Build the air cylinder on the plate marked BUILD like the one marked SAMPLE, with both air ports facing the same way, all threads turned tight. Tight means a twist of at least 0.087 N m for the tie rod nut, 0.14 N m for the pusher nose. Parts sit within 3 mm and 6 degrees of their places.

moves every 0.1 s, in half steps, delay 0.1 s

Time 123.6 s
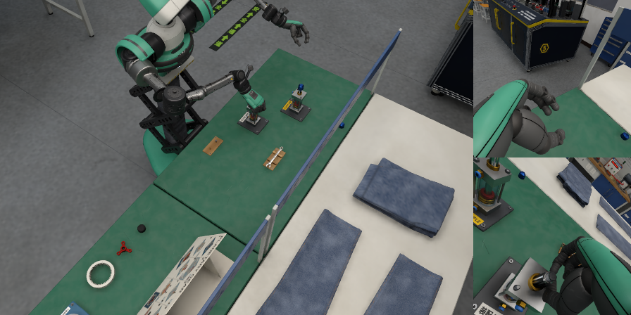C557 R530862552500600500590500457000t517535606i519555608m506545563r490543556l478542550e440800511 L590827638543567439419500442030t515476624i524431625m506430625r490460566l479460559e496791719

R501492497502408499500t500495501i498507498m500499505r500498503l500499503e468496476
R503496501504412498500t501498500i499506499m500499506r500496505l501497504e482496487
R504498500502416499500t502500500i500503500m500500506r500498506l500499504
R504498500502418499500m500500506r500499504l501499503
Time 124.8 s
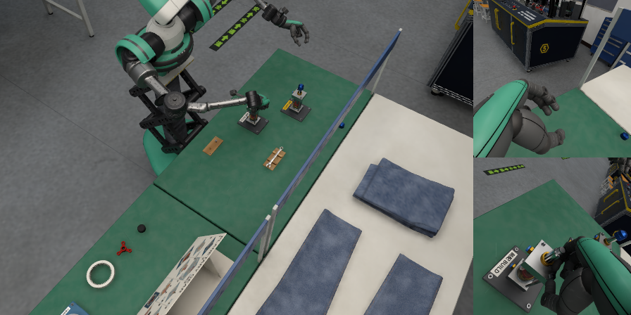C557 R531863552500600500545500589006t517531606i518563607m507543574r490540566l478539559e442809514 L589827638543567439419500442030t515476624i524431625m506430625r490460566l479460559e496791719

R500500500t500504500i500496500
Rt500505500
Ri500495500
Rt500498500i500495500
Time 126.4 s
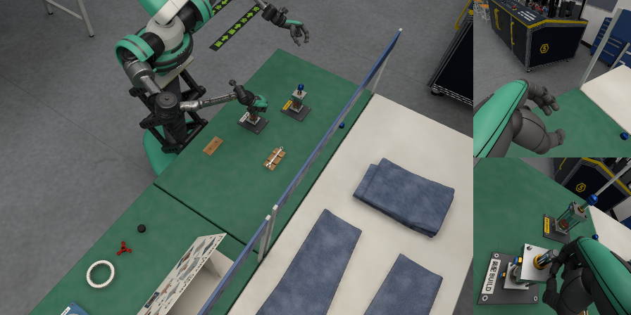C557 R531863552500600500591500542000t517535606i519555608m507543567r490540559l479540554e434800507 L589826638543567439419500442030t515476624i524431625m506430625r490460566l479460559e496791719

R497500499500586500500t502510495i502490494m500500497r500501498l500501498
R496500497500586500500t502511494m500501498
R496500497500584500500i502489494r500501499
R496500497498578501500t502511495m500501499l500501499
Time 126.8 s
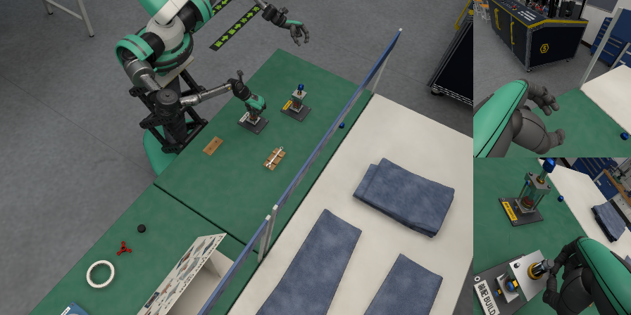C557 R530863552500600500599500488000t517536605i519555607m507544564r490540557l478541552e436799508 L589827638543567439419500442030t515476624i524431625m506430625r490460566l479460559e496791719

R496500497498572501500m500501499r500501499
R497502499498564501500
R497502499500552500500t503508496i500491495r499501499
R497500499500528500500r499501499
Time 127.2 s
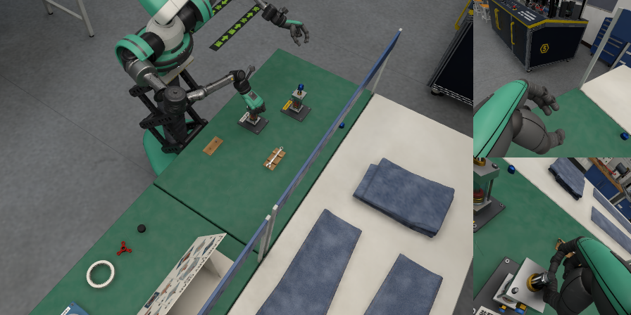C557 R530863551500600500579500438000t517536605i521554607m507545563r490541556l478542551e443801514 L589827638543567439419500442030t515476624i524431625m506430625r490460566l479460559e496791719

Rt503509496r499502499
Rt503507497i497493496
R500502500500500500500t502504499i496495497
hold
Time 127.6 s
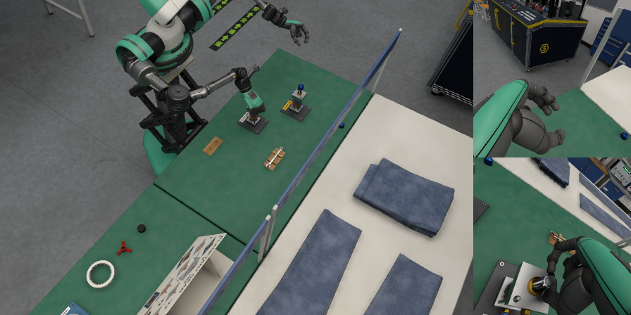C557 R529863551500600500570500429000t517536605i523554607m507545563r490543556l478542551e445802516 L589827638543567439419500442030t515476624i524431625m506430625r490460566l479460559e496791719

Rt502506497
Rt501505498i500496498
R500498500t500501500i500499500
R500494500500492500500t500499500i501500500
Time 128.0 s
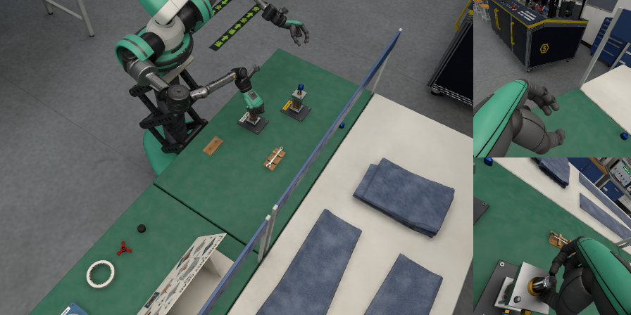C557 R529863551500600500570500429000t519535606i519555608m507545563r490543556l478542551e445802516 L589827638543567439419500442030t515476624i524431625m506430625r490460566l479460559e496791719

R500492500500466500500t500498500i501501500e481486480
R501490502500442500500i501502499e468484469
R501490502500426500500t500497500i501502499e459490463
R501494502501416502500t500497500i500504500e458496465
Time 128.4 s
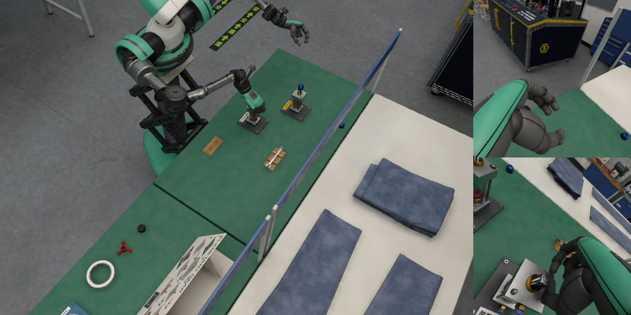C557 R530862552500600500588500453003t518533606i520557608m507545563r490543556l478542551e439800511 L589827638543567439419500442030t515476624i524431625m506430625r490460566l479460559e496791719

R504496503503408501500t500499500i500505500m500499502r500499501l500499501
R504496503502408499500i499504500m500499504r500499502e469496478
R503498501502412499500t499501500i498502500m500499507r500498506l501498504e483496488
R502498499502418499500m500499507r500499505l501499503
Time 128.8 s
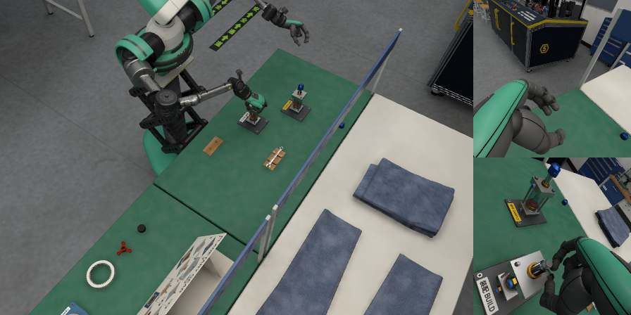C557 R530861552499600499599501510007t518531606i520562608m507544564r490542557l478541551e434799507 L589827638543567439419500442030t515476624i524431625m506430625r490460566l479460559e496791719

R503500501504420498500m500500506r500499503l501498505
R503502501502418499500i499500500m500500504r500500502l500499504
R501506502502420499500m500500503r500500502l500499504
R501508502502426499500l500500502
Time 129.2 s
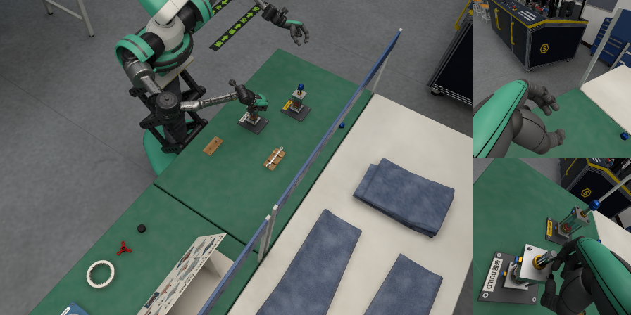C557 R531862552500600499570501571007t517531606i518562608m507544573r490541562l478539557e437807510 L589827638543567440419500442030t515476624i524431625m506430625r490460566l479460559e496791719

R500508500500446500500r500500502l501500502e533514530
R498504501500474500500r500500502e516500514
hold
Rr500500501
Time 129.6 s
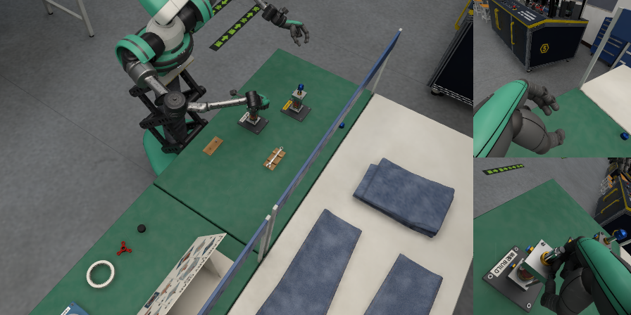C557 R531863552500600500544500590006t517531606i518562608m507543574r490541565l479539560e442809514 L589827638543567439419500442030t515476624i524431625m506430625r490460566l479460559e496791719

Rr500499501
hold
Rt500503500i500497500
Rt500505500i501495500
hold
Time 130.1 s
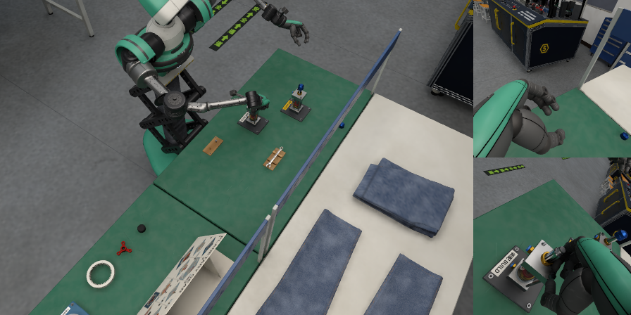C557 R530863552500600500545500590005t517533606i518561608m507543574r490540566l479539560e442808514 L589827638543567439419500442030t515476624i524431625m506430625r490460566l479460559e496791719

Rt500500501i501495500
Rt500497500i500495500
Rt500498499i500499499
Rt501504497i501496497m500500499r500500499l500500499
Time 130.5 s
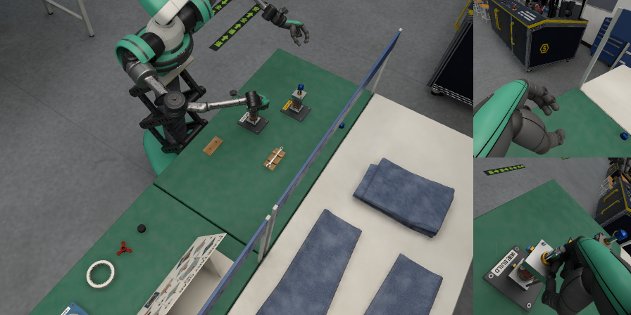C557 R530863552500600500545500589002t517533607i519557608m507543574r490540566l479539560e442808514 L589827638543567439419500442030t515476624i524431625m506430625r490460566l479460559e496791719

Rt501509496i501493495m500500497r500500497l500500497
R499498498500504500500t501506497i501495497l501500497
R500498500499522498500t500504498i501495498m500500497r500500497
R502500499499544498500m500500497r500500497l501501497
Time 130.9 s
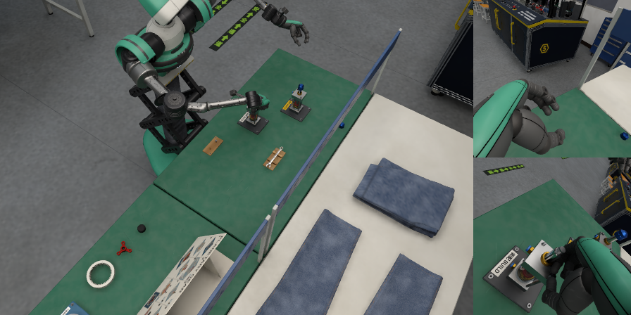C557 R530863552500600500546500589000t518535605i519556607m507543571r490540563l479539557e441808514 L589827638543567439419500442030t515476624i524431625m506430625r490460566l479460559e496791719

R502500499500560500500m500500497
R499500498500570500500m500500497r500500497
R499500498500574500500t501505499m500500497r500501497l500500498e478456480
R497500499500578500500t501506498i501493497m500500497l500500498e487464488
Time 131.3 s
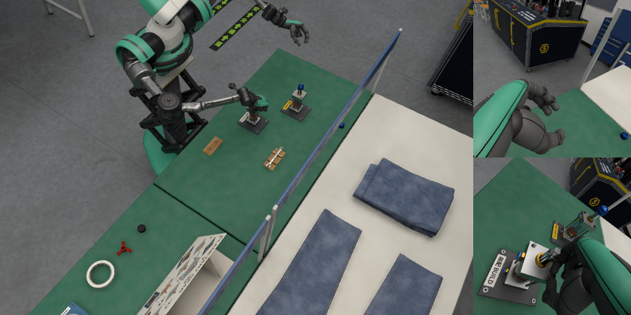C557 R531863552500600499582500557000t518535605i519555607m507543568r490540560l479540554e434802507 L589827638543567439419500442030t515476624i524431625m506430625r490460566l479460559e496791719

R497500499500582500500t501508497i501492496m500500497r500501498l500500498e495486496
R497502499500584500500t501509496i502491495r500501498l500501498
R499502498500586500500t501510495i502490494m500501498
R499500498500584500500t501510495r500501499
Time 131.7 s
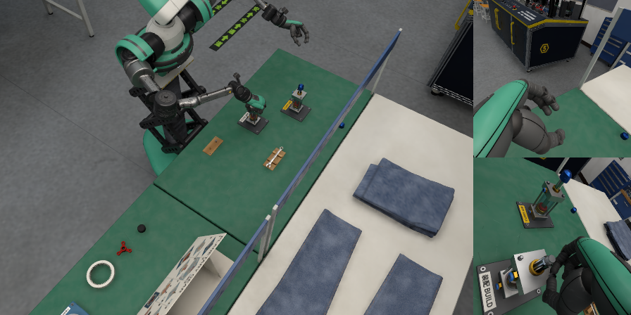C557 R530863552500600500600500508000t517536606i519555607m507544564r490541557l479540552e434800507 L589827638543567439419500442030t515476624i524431625m506430625r490460566l479460559e496791719

R497500499498580501500r500501499l500501499
R496502497498574501500i502490494m500501499
R496502497498568501500e538502535
R497502499498558501500
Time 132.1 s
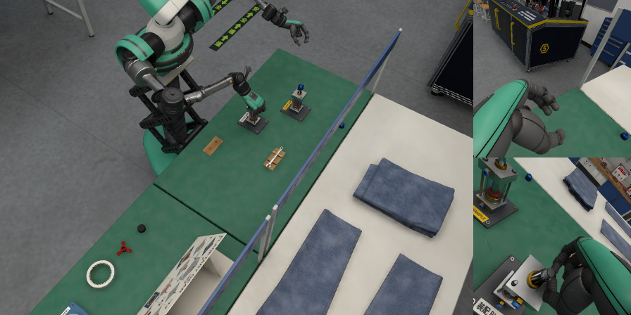C557 R530863552500600500584500446000t517536605i520555607m507545563r490542556l478542551e443801514 L589827638543567439419500442030t515476624i524431625m506430625r490460566l479460559e496791719

R499500498500536500500t502509496i501491495r499501500
Rt502507497i500493496
Rt502508496i500492495
Rt502510495i501490494
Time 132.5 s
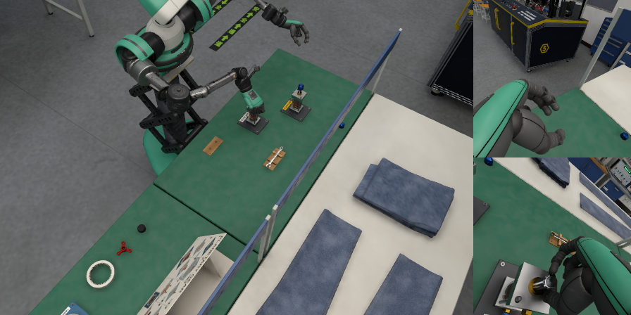C557 R529863552500600500570500429000t517536605i520555607m507545563r490543556l478542551e445802517 L589827638543567439419500442030t515476624i524431625m506430625r490460566l479460559e496791719

Rt501509496i502492495
R499498498t500503499i501497499
R499496498500498500500t500499500i501500500
R500494500500476500500i500501500
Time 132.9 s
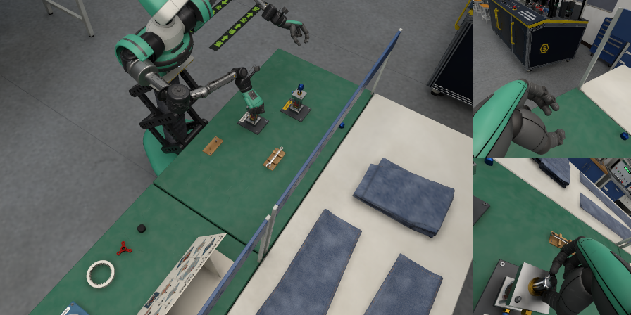C557 R529863551500600500570501429000t518535605i520555607m507545562r489543556l478542551e445802517 L589827638543567439419500442030t515476624i524431625m506430625r490460566l479460559e496791719

R503490501500448500500t500498500i500502500e472488472
R503490501500428500500t500497499i500502499e461486464
R501494502502416499500t500496501i499503500e457492464
R502496504502410499500t500498500i499505500m500499504r500499502l500499501
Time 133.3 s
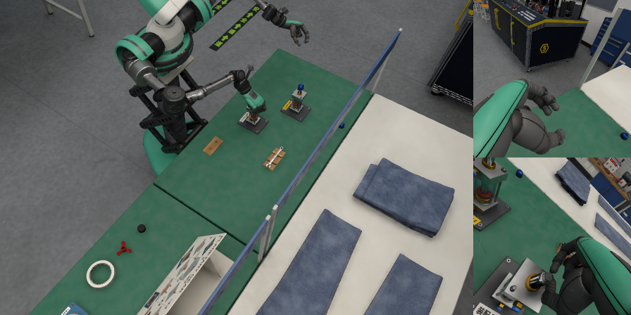C557 R530862551499600499590501456003t518533605i520557607m507545562r489543556l478542551e440800512 L589827638543567439419500442030t515476624i524431625m506430625r490460566l479460559e496791719

R502496504502408499500t500500501m500499506r500498506l501498505
R501498502502410499500i499503500r500499504l500499504e482496487
R503498501502416499500m499500506r501497504l501498504
R504500503502420499500m499500506r501498504l501499504
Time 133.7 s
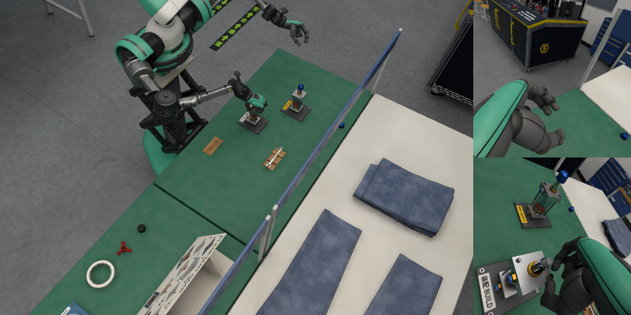C557 R530861552500600499596501529007t518531606i518562607m507544568r490541561l478540555e434799507 L589827638543567439419500442030t515476624i524431625m506430625r490460566l479460559e496791719

R502504504503418501500m500499505l501499504
R501506502502418499500m500500502r500500502
R500508500502424499500m500500501r500500502
R500508500500438500500r500501501l500500501
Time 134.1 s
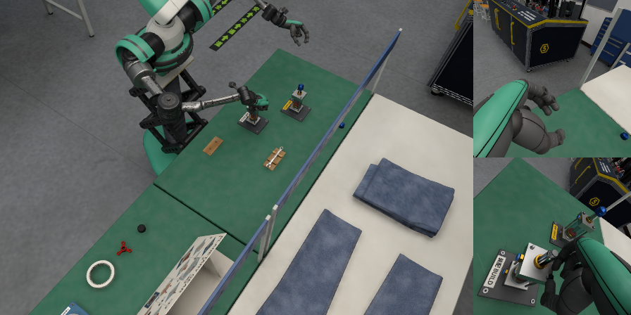C557 R531862552500600500563500578007t518531606i518563607m506543573r491539564l479539559e439808511 L589827638543567440419500442030t515476624i524431625m506430625r490460566l479460559e496791719

R500504500499466498500m500500501r500501501
hold
R497500499500498500500
hold
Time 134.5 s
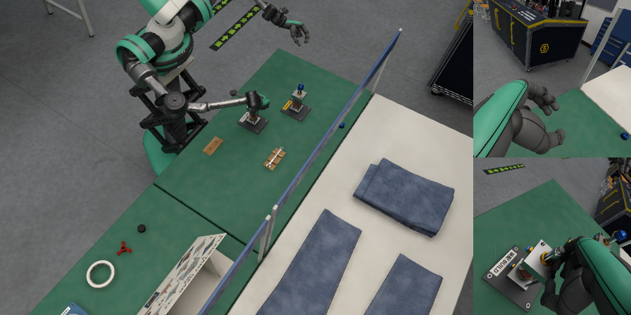C557 R531863552500600500544500590007t518531606i518563607m506543574r491540566l479539560e441809514 L589827638543567439419500442030t515476624i524431625m506430625r490460566l479460559e496791719

R500500500
Rt499504500i500497500
Rt500505500i501496500
Ri501495500
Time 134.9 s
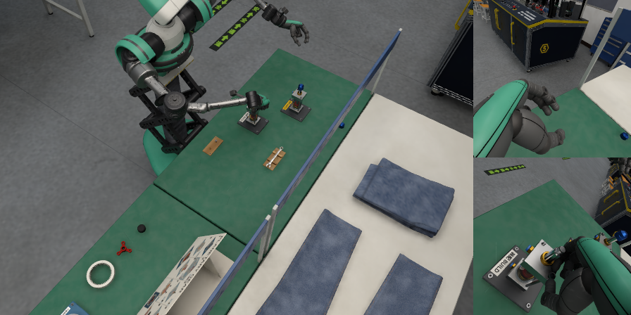C557 R531863552500600500544500590004t517533606i518562608m506543574r491540566l479539560e442810514 L589827638543567439419500442030t515476624i524431625m506430625r490460566l479460559e496791719

Rt500498500i500495500
Ri500495501
Rt500499499i500500499
Rt501505497i501496497m500500498r499500499l500500499
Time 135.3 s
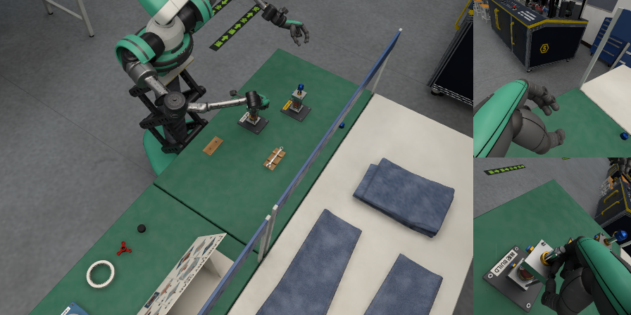C557 R531863552500600500544500590003t517532607i518557608m506543574r491540566l479539560e442809514 L589827638543567439419500442030t515476624i524431625m506430625r490460566l479460559e496791719

Rt502510495i502492494m500500497r500500497l501500497
R500498500500508500500t501509496m500500497e495490494
R500498500500528500500t501507497i501493497m500500497r500500497e482488482
R500500500500550500500t501507497m500500497r500500497l501500497
